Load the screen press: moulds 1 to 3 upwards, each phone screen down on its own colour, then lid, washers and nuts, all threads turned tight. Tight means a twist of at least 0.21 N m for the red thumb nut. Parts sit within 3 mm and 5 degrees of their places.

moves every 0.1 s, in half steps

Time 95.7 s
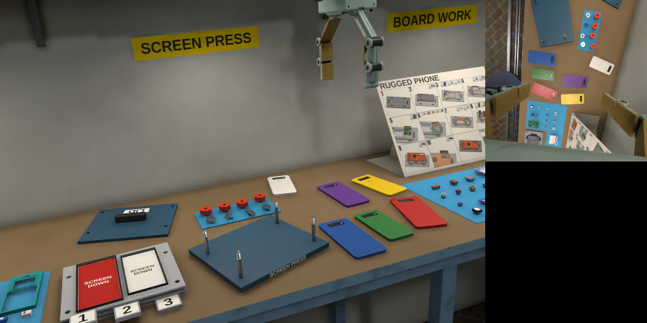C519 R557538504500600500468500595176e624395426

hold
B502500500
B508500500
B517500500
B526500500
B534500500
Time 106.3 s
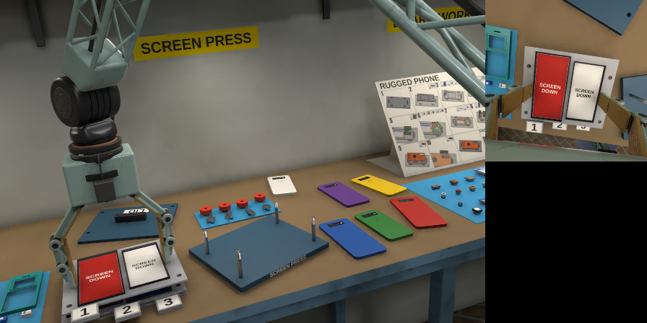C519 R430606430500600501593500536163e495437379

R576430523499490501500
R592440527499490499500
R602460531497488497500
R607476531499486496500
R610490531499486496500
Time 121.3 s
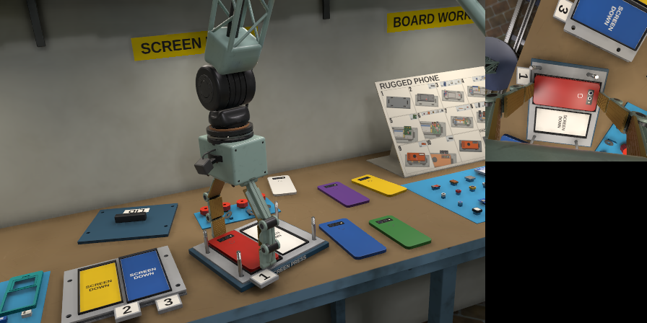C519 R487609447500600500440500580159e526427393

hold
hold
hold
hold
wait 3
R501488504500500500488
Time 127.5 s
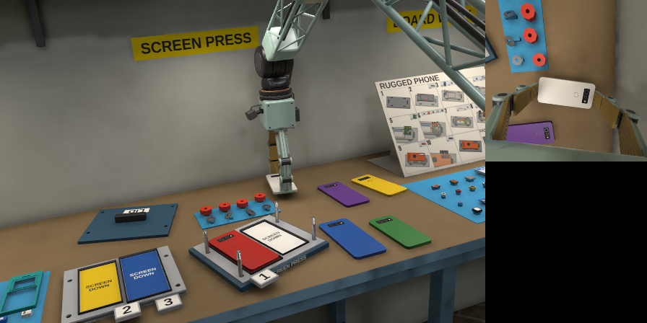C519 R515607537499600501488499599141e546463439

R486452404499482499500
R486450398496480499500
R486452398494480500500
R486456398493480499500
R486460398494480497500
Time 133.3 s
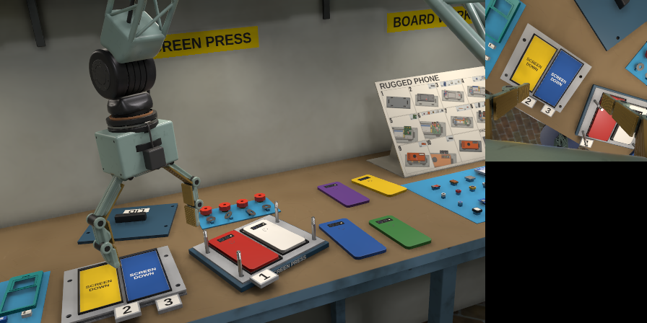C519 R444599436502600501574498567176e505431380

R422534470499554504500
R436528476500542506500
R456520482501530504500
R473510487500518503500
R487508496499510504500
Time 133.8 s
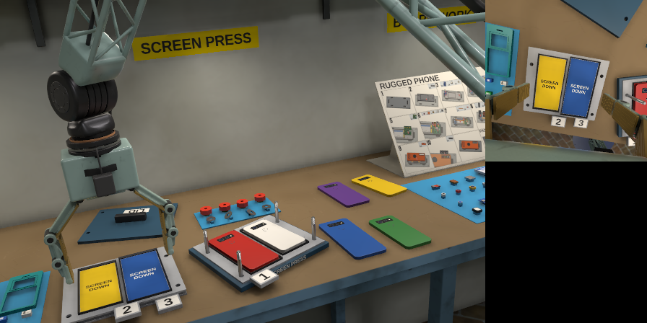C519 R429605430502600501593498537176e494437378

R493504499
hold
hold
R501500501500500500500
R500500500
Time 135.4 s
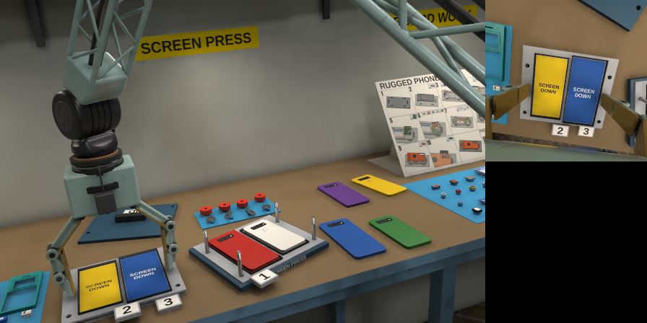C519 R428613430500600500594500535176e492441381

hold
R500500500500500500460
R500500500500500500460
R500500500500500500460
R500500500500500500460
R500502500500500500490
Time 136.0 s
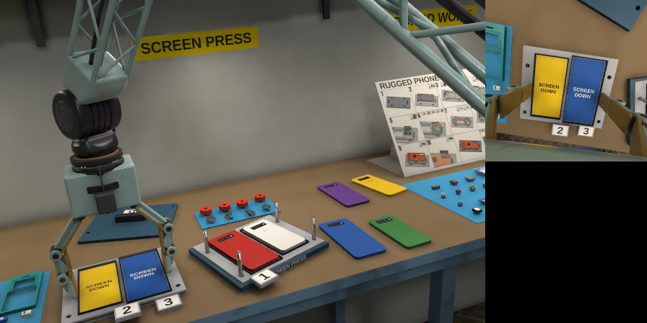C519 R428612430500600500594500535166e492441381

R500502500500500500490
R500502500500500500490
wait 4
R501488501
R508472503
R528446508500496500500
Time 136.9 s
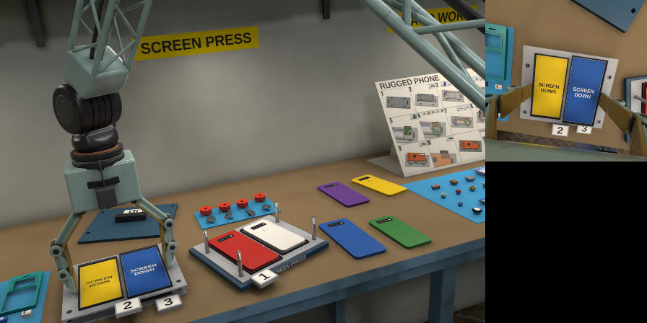C519 R429609430500600500593500536165e493440380

R551430514500494500500
R574424523500490500500
R588434525499490499500
R600454530499488499500
R607472531499488496500
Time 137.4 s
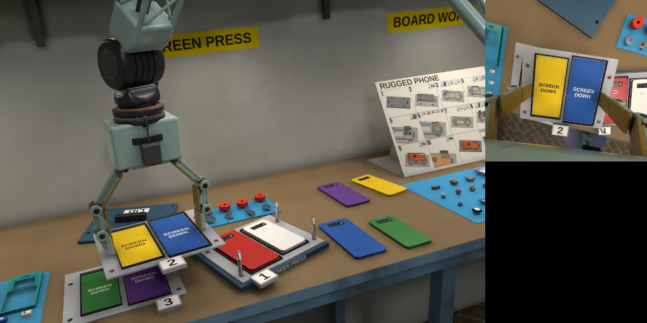C519 R450594436498600500590502544165e510426378

R613488531499486496500
R612496533499486496500
R612500533501486496500
R610500531501486496500
R599500528501488496500
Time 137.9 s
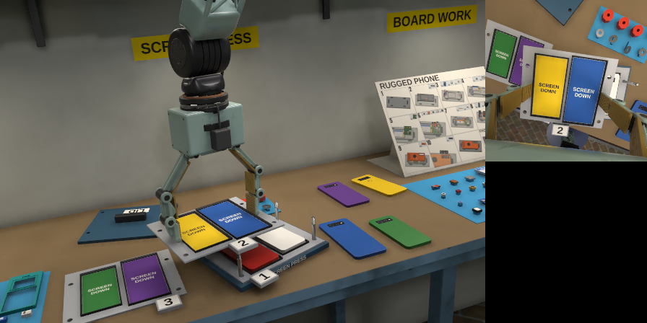C519 R479593444498600500583501556165e527420382

R583500524500490497500
R557506517501494496500
R535508510501496496500
R517508506
R508504503
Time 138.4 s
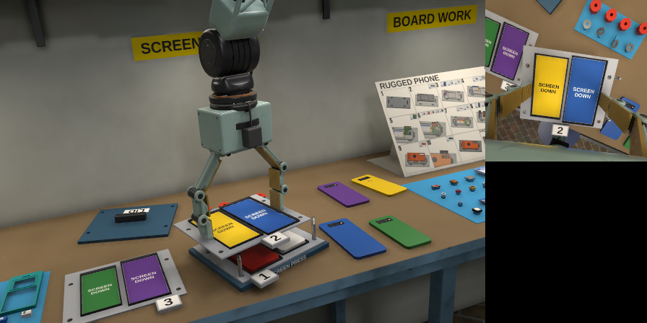C519 R490594448500600500581500559165e533419385

hold
R500500500
hold
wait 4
R511500508
R521500516500498500500
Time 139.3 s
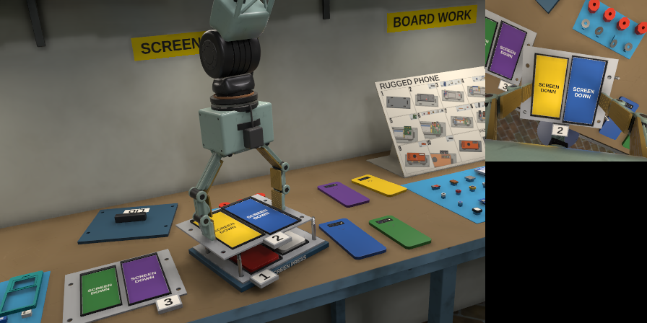C519 R491595449500600500580500559165e533419386

R530500521
R528500520
R521502516
R516504510
R508506506
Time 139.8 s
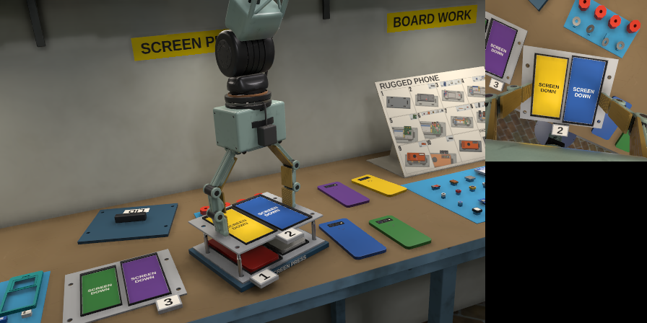C519 R497596453500600500580500560165e537420389

R503510503
R500518500
R499526499
R499536499
R500540500
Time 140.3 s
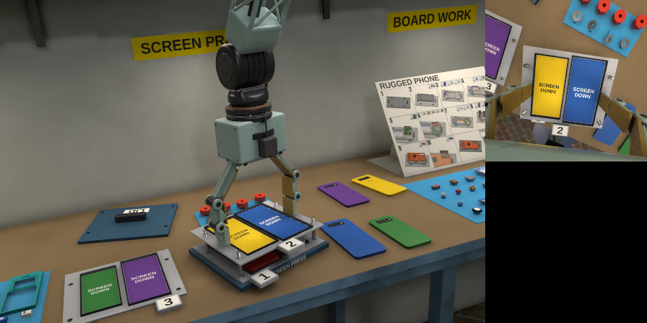C519 R497602453500600500580500560165e534423392

R500538500
R500528500
R500516500
R500506500
R500502500
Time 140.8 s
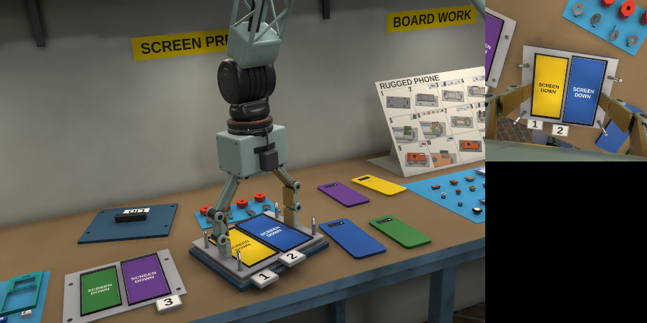C519 R497608453500600500580500560166e532426396

hold
hold
R500502500500500500510
hold
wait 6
R503486503500498500489
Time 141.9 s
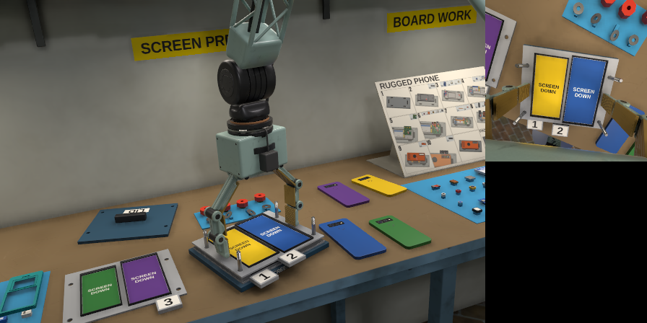C519 R497608453500600500580500560176e532426396

R510474507500494500500
R530470524500486500500
R551474545500478500500
R569476564500468500500
R581476572500462500500
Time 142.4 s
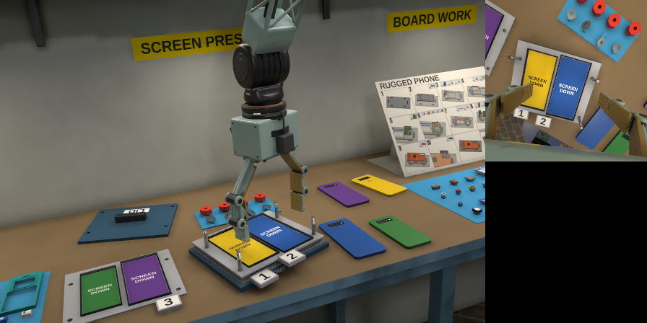C519 R506602461500600500570500572165e540424397

R586478578499460499500
R588480579500460497500
R586482578501460499500
R586486578503460497500
R588494579503460497500
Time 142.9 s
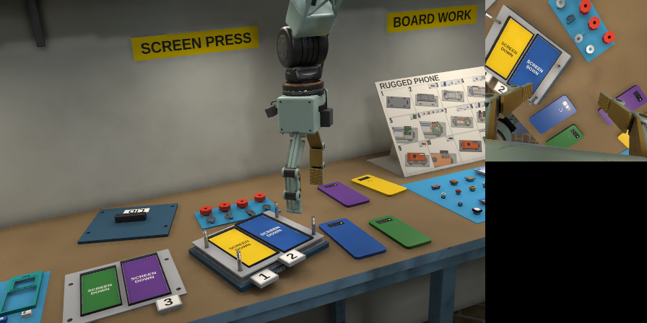C519 R529596481499600499539501592165e554425405

R588504579503460497500
R588512579503460497500
R588516579503458497500
R586518578504458499500
R586520578504460499500
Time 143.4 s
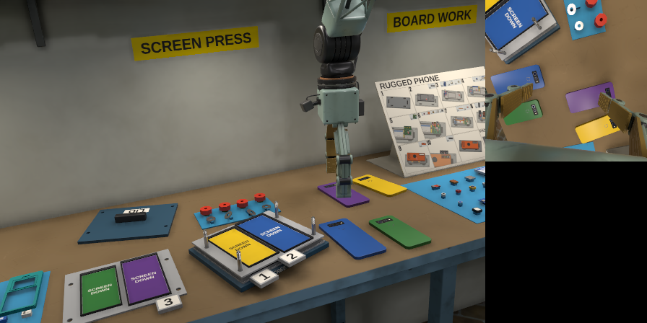C519 R551599501499600498502502600165e567433417

R588520579504460499500
R588520579503460497500
R586520578503460497500
R581518575506462497500
R572516566506468497500
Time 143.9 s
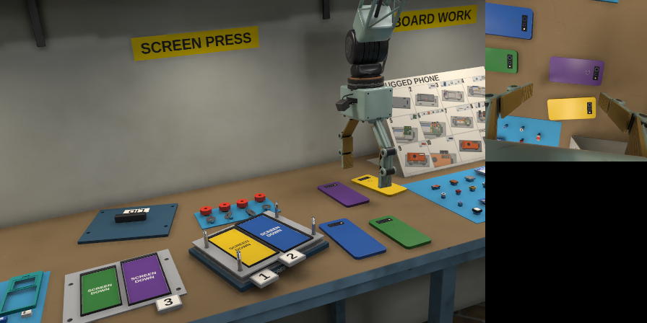C519 R573603521499600498467501594165e579445430

R561512552504474499500
R541510538504480499500
R525508523503488497500
R510502513503494497500
R504502507503498497500
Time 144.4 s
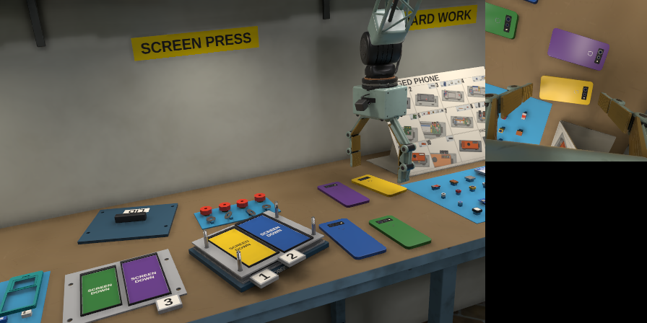C519 R583605529499600499452501588165e585451435

hold
hold
hold
hold
hold
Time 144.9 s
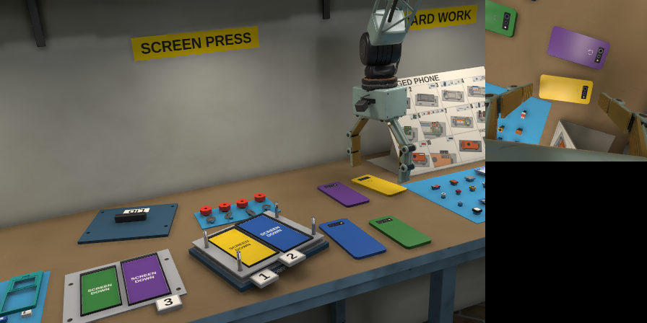C519 R584606530500600500452500588165e584450435

hold
hold
R499498501
hold
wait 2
R499506496504502496500
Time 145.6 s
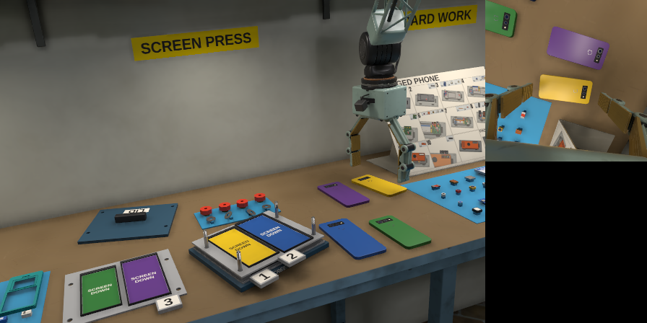C519 R583605530500600500452500588165e584450435

R497514494510502493500
R497524494510502493500
R500532497507502496500
R500530500
R500518500501500499500
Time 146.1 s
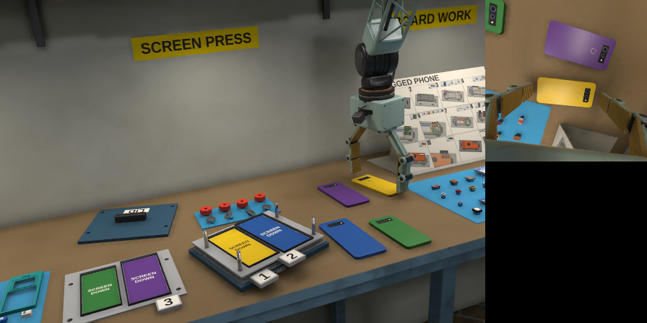C519 R583612529504600506453497588165e582450435

R501506501
hold
hold
R500500500500500500460
R500500500500500500460
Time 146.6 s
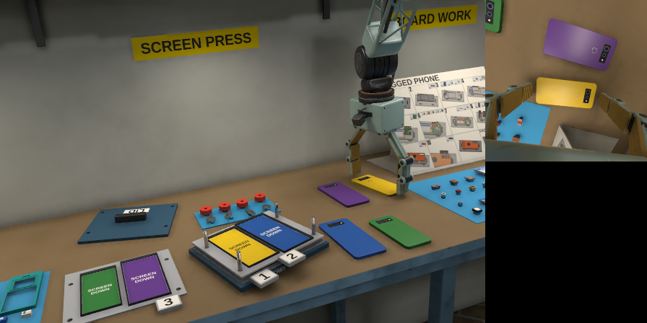C519 R583612529505600506453497588165e582450435

R500500500500500500460
R500500500500500500460
R500500500500500500460
R500500500500500500490
R500500500500500500490
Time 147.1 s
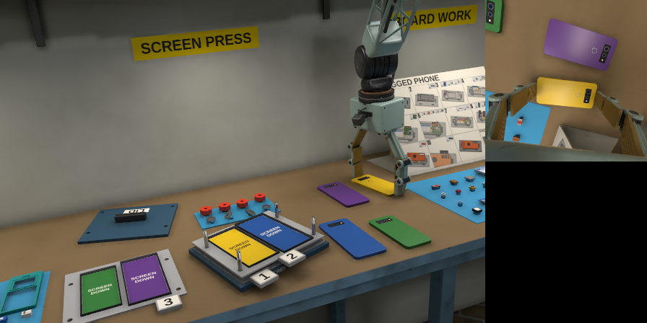C519 R583612529505600506453497588147e582450435

R500502500500500500490
R500506500499500499490
R500506500499500499460
R500508497496500499490
R500504500497500500490
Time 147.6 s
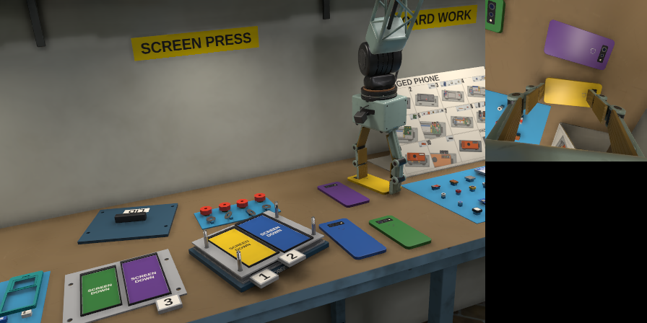C519 R583611529503600508453494588115e583448433

R499508504497500497490
R499504501497500497490
R499504501497500497490
R501508496499500499490
R500508497497500497540
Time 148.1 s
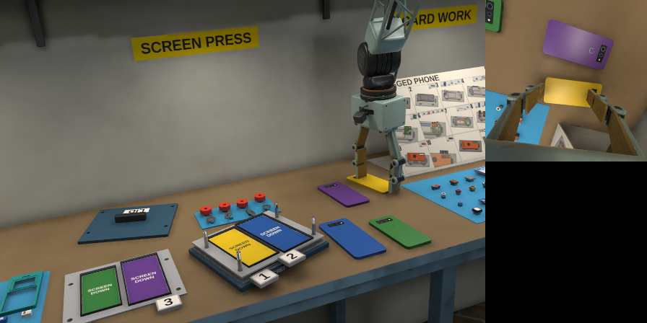C519 R583610530503600509453494588112e583448434

R500508497497500497540
R500508500497500497540
R500502500499500499540
hold
hold
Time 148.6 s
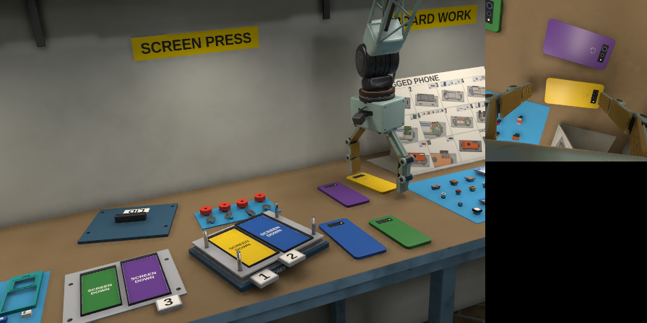C519 R583611530504600508453495588165e582449434

hold
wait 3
R501488499
R500478497497500500500
R501474496496500499500
R501482496
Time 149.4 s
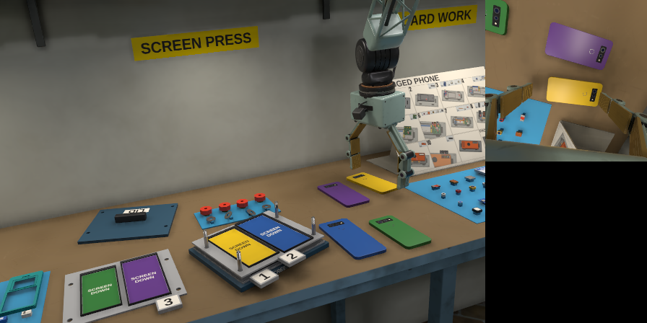C519 R583608529504600506453496588165e582448433

R501488496497500497500
R501492499
hold
hold
hold
R500500500
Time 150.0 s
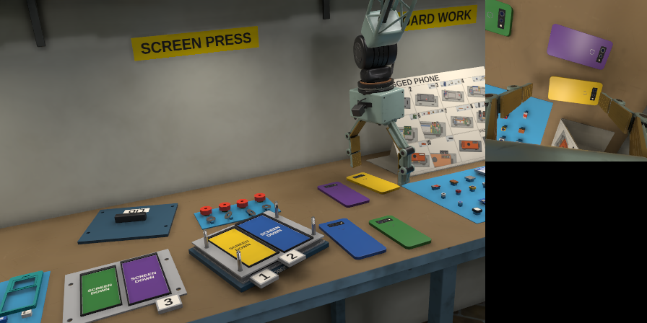C519 R583606529506600505453498588165e582447433

hold
hold
R494498511496502504500
R489496523493502507500
R489498528492500506500
R490498524493500504500
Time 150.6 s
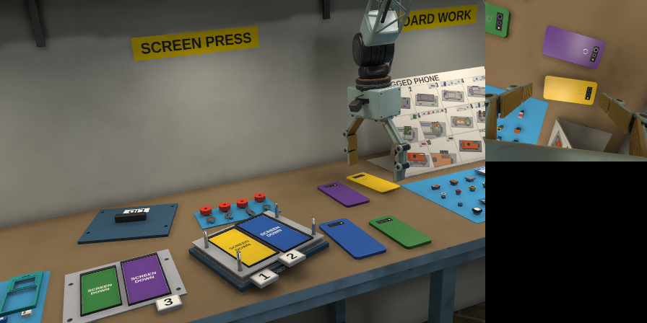C519 R581605533503600500453501588165e582451436

R493498518496500504500
R496502510
hold
hold
hold
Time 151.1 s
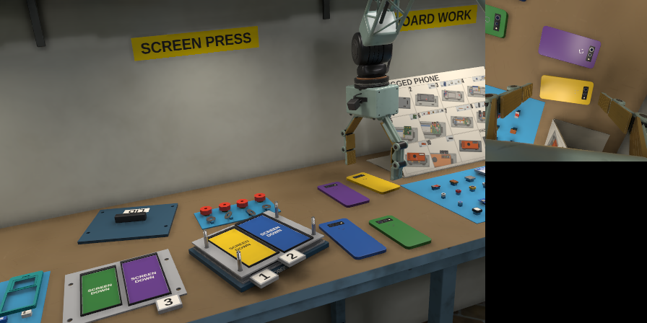C519 R581605535501600499454501589165e582454438

hold
hold
R500508500
R500518500
R500530500
R501534499
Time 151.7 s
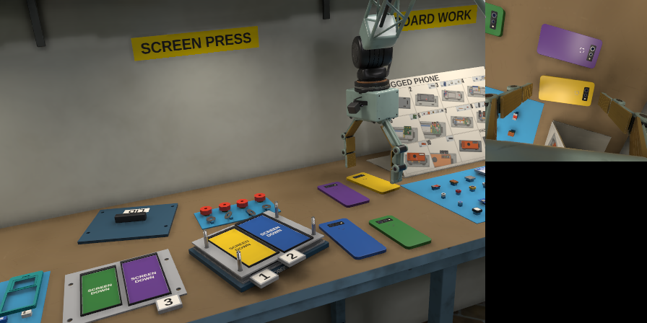C519 R581608535501600499454501589165e582455439

R500528500
R500518500
R500506500
hold
hold
